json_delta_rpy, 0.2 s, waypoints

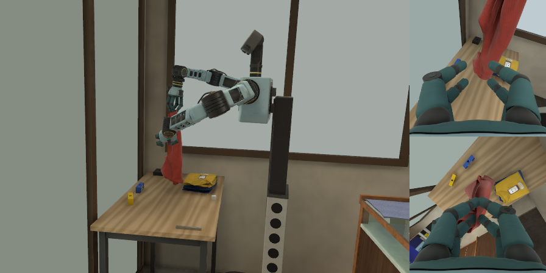R 508 -1 1302, 14 2 -99, -52 -85 -9, 0, tips 18 -2 131, 19 7 133, -19 7 132, -19 -9 133. L 477 179 1154, 37 -80 -47, -88 -47 12, 35, tips 19 25 131, 19 -26 131, -19 -26 131, -19 26 131. Base. Camera -109 1709 1450, 24 -96 -16, -97 -25 4

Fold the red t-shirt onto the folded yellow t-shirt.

{"right": {"position": {"x": -3.6, "y": 3.9, "z": -0.6}, "rotation": {"roll": -0.1, "pitch": 0.1, "yaw": 1.0}, "thumb": {"thumb_x": 0.1, "thumb_y": 25.8, "thumb_z": -17.8}, "index": {"index_x": 0.0, "index_y": -39.7, "index_z": -31.8}, "middle": {"middle_x": 0.0, "middle_y": -38.9, "middle_z": -29.6}, "ring": {"ring_x": 0.0, "ring_y": 41.8, "ring_z": -32.0}}, "left": {"position": {"x": 3.1, "y": 3.9, "z": 5.2}, "rotation": {"roll": -4.6, "pitch": 10.7, "yaw": 2.6}, "grip": 0.17, "thumb": {"thumb_x": 0.0, "thumb_y": -9.0, "thumb_z": -2.0}, "index": {"index_x": 0.0, "index_y": 14.0, "index_z": -3.0}, "middle": {"middle_x": 0.0, "middle_y": 14.0, "middle_z": -3.0}, "ring": {"ring_x": 0.0, "ring_y": -14.0, "ring_z": -3.0}}, "base": {"forward": -0.1, "left": 0.0, "turn_left": 0.0}}
